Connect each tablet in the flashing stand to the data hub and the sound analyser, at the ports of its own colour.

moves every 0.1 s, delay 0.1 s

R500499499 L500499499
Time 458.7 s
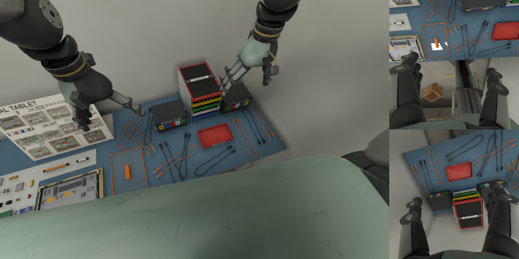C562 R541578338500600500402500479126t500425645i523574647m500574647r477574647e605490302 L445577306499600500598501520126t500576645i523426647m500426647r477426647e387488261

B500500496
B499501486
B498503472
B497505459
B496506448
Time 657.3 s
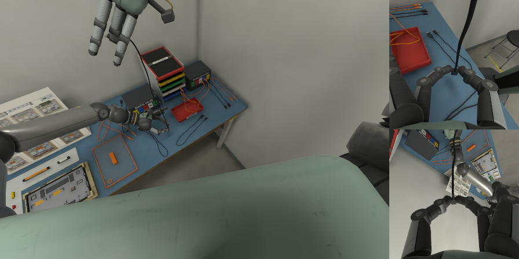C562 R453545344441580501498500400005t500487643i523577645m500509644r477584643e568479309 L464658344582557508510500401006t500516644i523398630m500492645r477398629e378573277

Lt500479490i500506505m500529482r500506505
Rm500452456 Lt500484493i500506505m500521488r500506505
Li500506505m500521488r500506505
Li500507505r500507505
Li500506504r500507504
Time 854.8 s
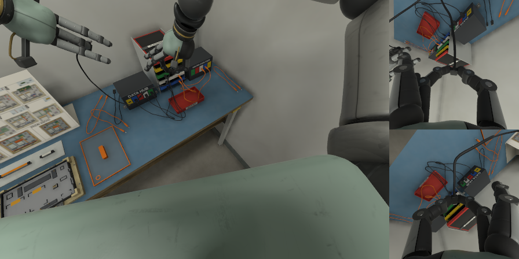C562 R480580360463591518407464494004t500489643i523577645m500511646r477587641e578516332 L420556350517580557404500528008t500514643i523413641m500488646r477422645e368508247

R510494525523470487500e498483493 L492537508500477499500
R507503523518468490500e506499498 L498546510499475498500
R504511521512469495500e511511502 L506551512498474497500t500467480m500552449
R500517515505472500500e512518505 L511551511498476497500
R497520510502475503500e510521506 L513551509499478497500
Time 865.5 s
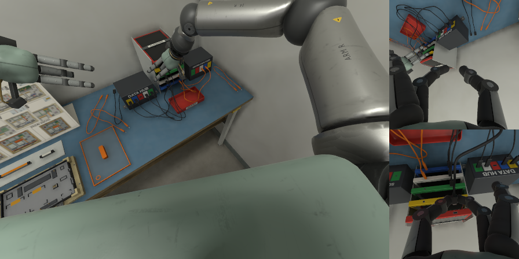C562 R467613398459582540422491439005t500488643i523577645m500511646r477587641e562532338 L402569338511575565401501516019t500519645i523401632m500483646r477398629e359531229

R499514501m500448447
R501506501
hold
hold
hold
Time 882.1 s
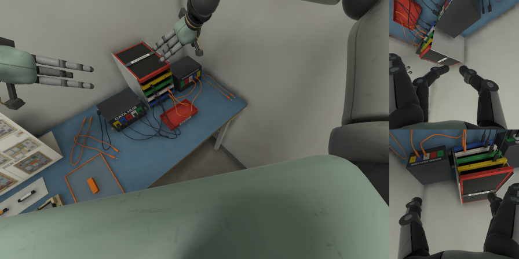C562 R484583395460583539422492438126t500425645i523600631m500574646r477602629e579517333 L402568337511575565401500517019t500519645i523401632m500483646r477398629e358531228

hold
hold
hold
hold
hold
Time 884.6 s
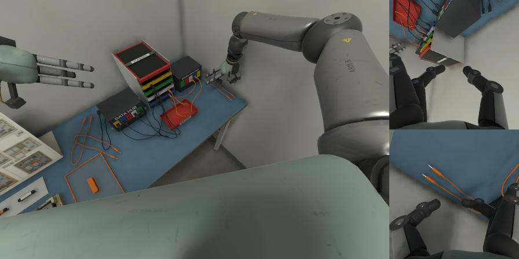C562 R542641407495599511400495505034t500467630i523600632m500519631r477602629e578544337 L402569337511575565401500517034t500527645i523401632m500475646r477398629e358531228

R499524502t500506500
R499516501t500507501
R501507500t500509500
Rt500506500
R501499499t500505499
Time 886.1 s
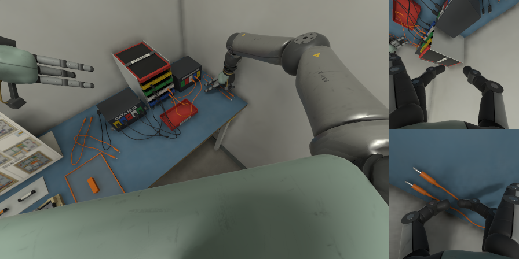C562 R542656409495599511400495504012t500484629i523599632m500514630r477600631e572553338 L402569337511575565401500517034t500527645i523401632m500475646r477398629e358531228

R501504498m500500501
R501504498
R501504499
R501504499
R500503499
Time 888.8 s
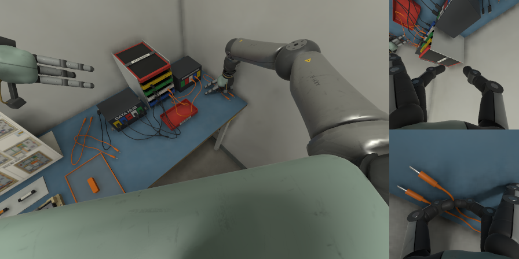C562 R542661409495599511400495503000t500492630i523599633m500506632r477603629e570556338 L402569337511575565401500517034t500527645i523401632m500475646r477398629e358531228

Rt500504496i500501499m500491494r500495504
Rt500506496i500497502m500488493r500494505
Ri500495504r500494505
Ri500495504r500494505
Ri500495504r500494505
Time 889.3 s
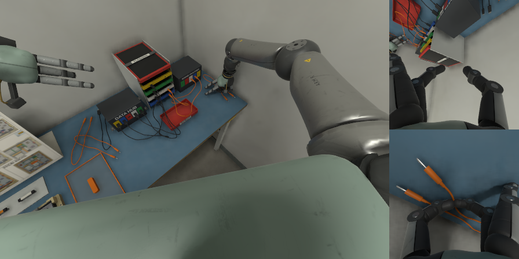C562 R542661409495599511400495503000t500492629i523595636m500506632r477597634e570557338 L402569337511575565401500517034t500527645i523401632m500475646r477398629e358531228

Ri500495504r500493505
Rr500493504
hold
R502496498i500494504r500495503
R503490498r500493504
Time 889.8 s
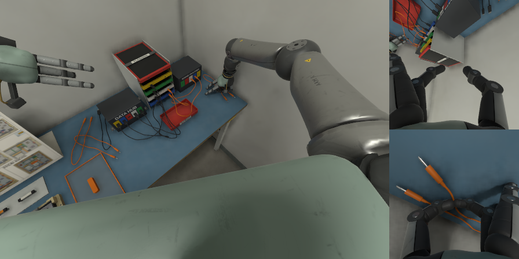C562 R542661409494599511400494503000t500492630i523594636m500506632r477588640e570557338 L402569337511575565401500517034t500527645i523401632m500475646r477398629e358531228

R502485499r500493504
R500481499t500506496i500496502
R500472498t500505496i500496502m500490494r500497501
R501464498t500503498m500493496
R501457498501500500500i500498501m500494496r500502499 L502499498
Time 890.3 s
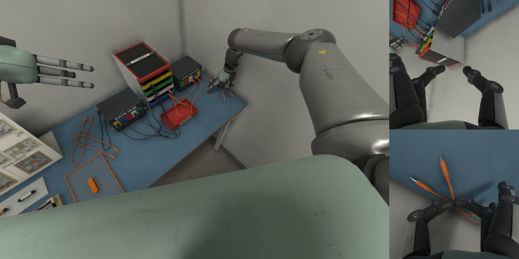C562 R542650408495599511400495503000t500492630i523586642m500506632r477580644e574551337 L402569337511575565401500517034t500527645i523401632m500475646r477398629e358531228

R501453497502501499500r500505498 L504500498499501501500
R500449496504502498500i500501499r500506497 L506501498498503501500
R499446495506504497500i500502498r500505497e513468494 L508501498497504502500
R499444494507505497500i500503498e511467493 L510502497496505502500
R499443494508505497500e509468492 L511503497496506502500
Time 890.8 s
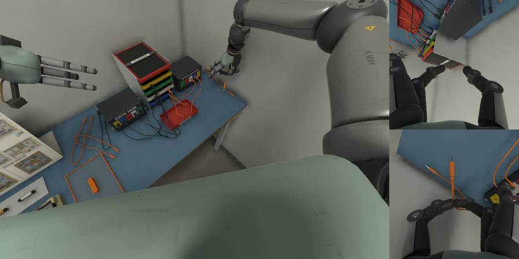C562 R542623407499598519400498507000t500491630i523586641m500506632r477586641e582535335 L405569337512578562402499521034t500527645i523401632m500475646r477398629e358529230

R499444494509505496500r500502499e505464490 L511503497496506502500
R499443494509505496500e500460489 L511503497495506502500
R499443493509505497500e498461488 L511503497495506502500
R499444493509505497500e495460486 L512503497496506502500
R499443494509506497500e492462485 L512503497496506502500
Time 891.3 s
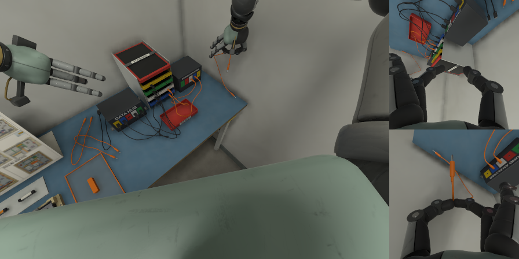C562 R541592405507593536401502516000t500491630i523588640m500506632r477588640e587514329 L410572336516583553406498533034t500527645i523401632m500475646r477398629e360525236

R499443494509506497500e489463483 L511503496496506502500
R499444494509505497500e489465482 L511503497496506502500
R499443494509505497500e487464479 L511502497496506502500
R499443494510505497500e486466479 L512502497496506501500
R499443493510505497500e484467476 L512503497496507501500
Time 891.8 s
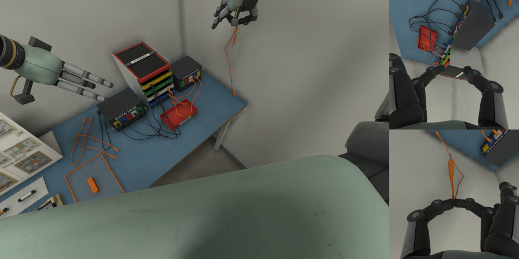C562 R540560403517585551404503527000t500491630i523588640m500506632r477588640e583493318 L416574334519588544410497543034t500527645i523401632m500475646r477398629e362520241

R499444493509504498500e484471477 L511503497496507501500
R499443493510504498500e486476479 L512503497496506501500
R497447486510504498500e487477477 L511503497497506501500
R495455477508504498500e487476472 L510502497497506501500
R491469465505503499500e492480474 L507501498498504501500
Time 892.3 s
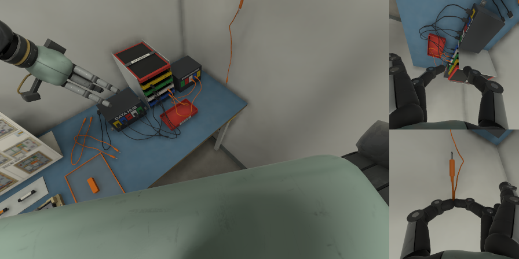C562 R539531398524573563406501534000t500491630i523588640m500506632r477588640e576477304 L422576333522591535416499554034t500527645i523401632m500475646r477398629e364517247

R487485456503501499500e497483474 L507501499500504501500
R488499457m500493496e498485475 L519506503506514504500
R492508465t500504497i500499501r500498501e498490483 L533512508512527508500
R496513480i500497502m500492495r500497502 L546518512517537512500
R500515494i500495503r500496502 L554521514520542514500
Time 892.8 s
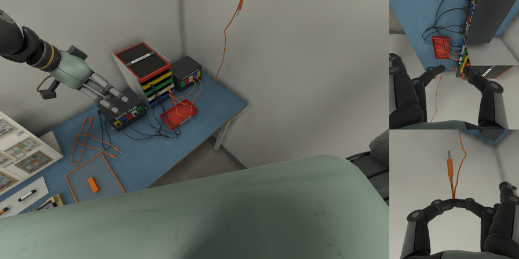C562 R533527378526570566407501536000t500491630i523588640m500506632r477588640e575468291 L433580336524590537437485576034t500527645i523401632m500475646r477398629e366516253

R502515500499500501500t500503498m500493496r500496502 L557522515522543516500e516498534
R502514500i500499500m500494496r500499500 L556522515523543517500e520498537
R501513498i500502499r500502499 L555521512524542518500e524501540
R501512497i500504498r500503498 L557521512525542520500e526503543
R501513498r500503498 L556522513526541521500e533506545
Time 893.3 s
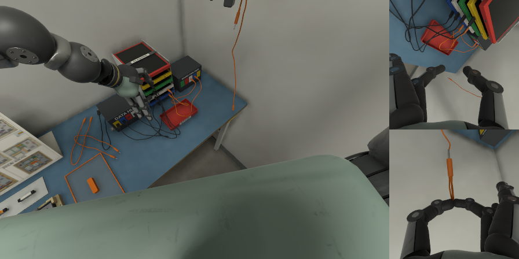C562 R533535377526571566407500536000t500491630i523585642m500506632r477585641e576469292 L463593345532581549520443580034t500527645i523401632m500475646r477398629e375515272

R501514500i500502499 L555522514526539522500e535508543
R501514500i500501499 L555522514527538523500e540510542
R501513499 L556522514528537525500e543512540
R501513498r500501500 L555521514529535525500e549512537
R500513498 L556522513529534526500
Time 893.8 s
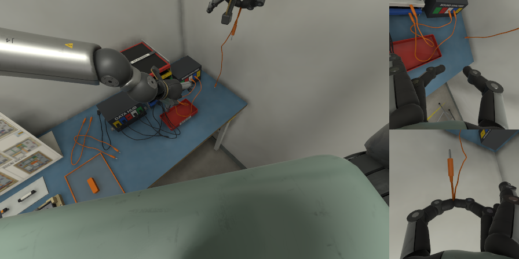C562 R533543377525571566407500536000t500491630i523588640m500506632r477587640e576471295 L493605353539570560583445510034t500527645i523401632m500475646r477398629e396518295

R500512498 L552521512528531526500
R500511498 L546519511526527524500
R500508498 L537515510521521520500
R500504499 L526510508515514514500
R499497498 L516510508509508507500
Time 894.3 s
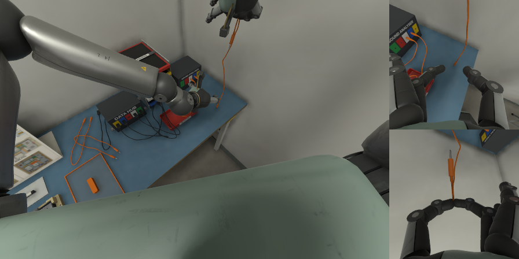C562 R533549377525571566407500536000t500491630i523588640m500506632r477588640e575473298 L517615360543559568587494450034t500527645i523401632m500475646r477398629e423523309

R498490498 L509511509
R498487498 L506511510
R499487498 L506511510
R500487499 L506511509
R500487499 L506511510
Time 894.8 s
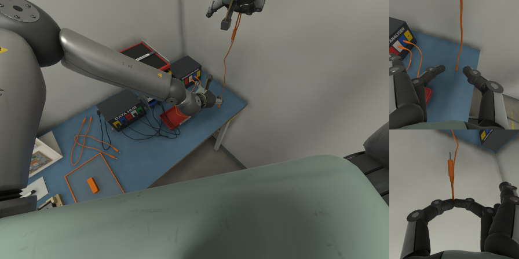C562 R533544377525571566407500536000t500491630i523588640m500506632r477588640e576472296 L523622366544557569584500446034t500527645i523401632m500475646r477398629e431528312

R499487498e496496495 L507511510
R498487498 L506511509
R498483498 L504507506
R499480498 L502503502
R499476498
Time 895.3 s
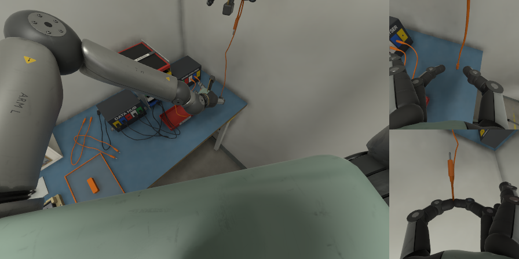C562 R533536377525571566407500536000t500491630i523588640m500506632r477588640e576470293 L526628371544557569584500446034t500527645i523401632m500475646r477398629e436534314

R500474498
R499476498 L499499499
R499480498
R499488498
hold
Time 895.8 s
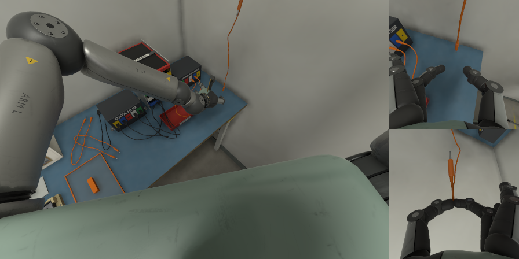C562 R533525377525571566407500536000t500491630i523588640m500506632r477588640e575468289 L526628372544557569584500446034t500527645i523401632m500475646r477398629e436534314

R499499499
hold
hold
hold
hold
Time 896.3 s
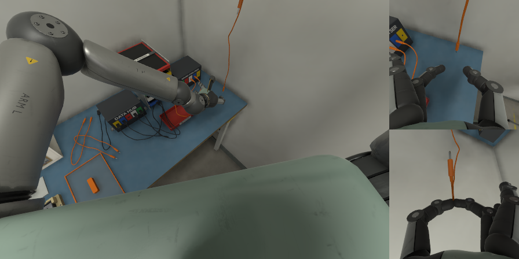C562 R533525377525571566407500536000t500491630i523588640m500506632r477588640e575468289 L526628372544557569584500446034t500527645i523401632m500475646r477398629e436534314

R497499497 L498499499
hold
hold
hold
hold
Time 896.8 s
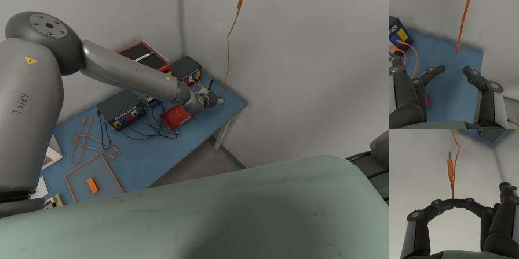C562 R532525377525571566407500536000t500491630i523588640m500506632r477588640e575468289 L526628372544557569584500446034t500527645i523401632m500475646r477398629e436534314

hold
hold
hold
hold
hold
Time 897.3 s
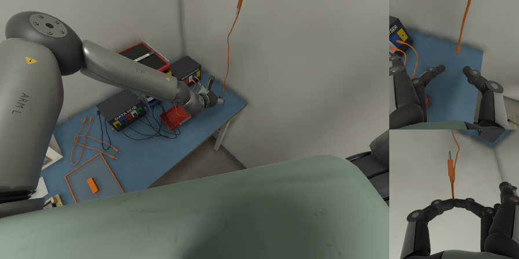C562 R532525377525571566407500536000t500491630i523588640m500506632r477588640e575468289 L526628372544557569584500446034t500527645i523401632m500475646r477398629e436534314

hold
hold
hold
hold
hold
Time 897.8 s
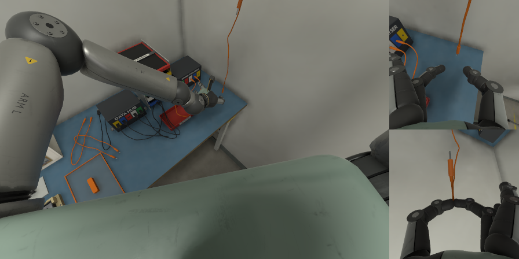C562 R532525377525571566407500536000t500491630i523588640m500506632r477588640e575468289 L526628372544557569584500446034t500527645i523401632m500475646r477398629e436534314

hold
hold
L500499499
L504502501
L510505505
L514506510
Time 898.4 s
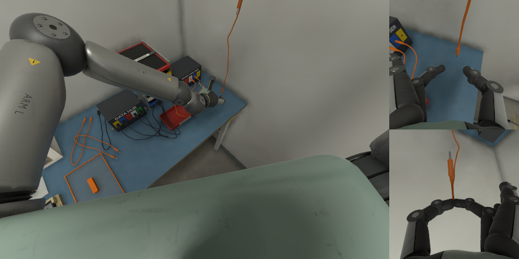C562 R532525377525571566407500536000t500491630i523588640m500506632r477588640e575468289 L527629372544557569584500446034t500527645i523401632m500475646r477398629e437535314

L515505514
L514501517e512512501
L512499517e507517502
L508499514e505515502
L506499510
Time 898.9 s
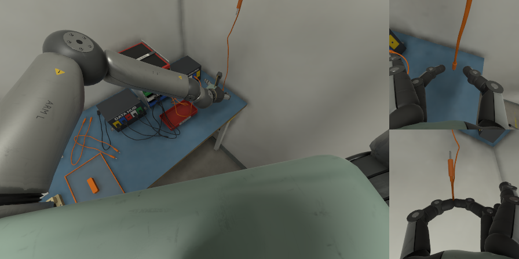C562 R532525377525571566407500536000t500491630i523588640m500506632r477588640e574468289 L535631381544557569584500446034t500527645i523401632m500475646r477398629e443541315

hold
L501499500
L499499499
hold
hold
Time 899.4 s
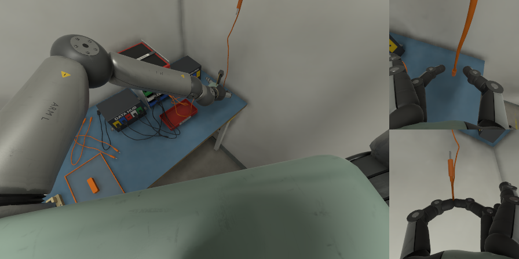C562 R532525377525571566407500536000t500491630i523588640m500506632r477588640e574468289 L536631384544557569584500446034t500527645i523401632m500475646r477398629e444543315

hold
L498499498t500497500m500503500
L498499497t500498500
L498499497t500493498i500499499m500510497r500503503
Lt500498500i500497497m500502500r500499500
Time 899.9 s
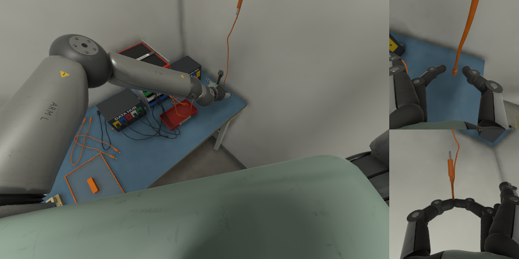C562 R532525377525571566407500536000t500491630i523588640m500506632r477588640e575468289 L536631383544557569584500446030t500525645i523401632m500477646r477398629e444543315

Lt500496500m500503500
Lt500497501m500502502r500499499
Lt500496501m500503501
Lt500496500m500504500
Lt500495500m500505500
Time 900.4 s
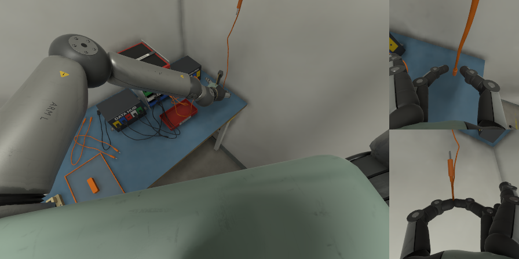C562 R532525377525571566407500536000t500491630i523588640m500506632r477588640e575468289 L536631383544557569584500446020t500520645i523401633m500482647r477399631e444543315

Lt500495500m500505500
Lt500495500m500505500
Lt500495500m500505500
Lt500495500m500505500
Lt500495500m500505500
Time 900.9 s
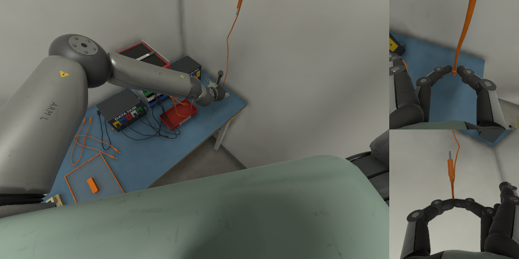C562 R532525377525571566407500536000t500491630i523588640m500506632r477588640e575468289 L536631383544557569584500446007t500514645i523401633m500489647r477399631e444543315

Lt500499500m500502499
Lt500494497i500498498m500511495r500499499
Lt500489494i500501501m500519490r500503502
Lt500486493i500504503m500522488r500506505
Li500505504m500521489r500507505
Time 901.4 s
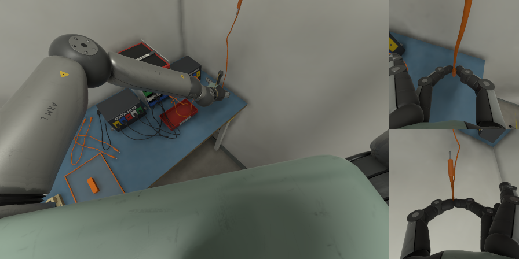C562 R532525377525571566407500536000t500491630i523588640m500506632r477588640e575468289 L536631383544557569584500446000t500510644i523403634m500494645r477403634e444543315

Lt500489495i500506504r500505504
Li500506504r500504503
Lt500501502i500491492m500498503r500488490
Lt500499502m500500503
hold
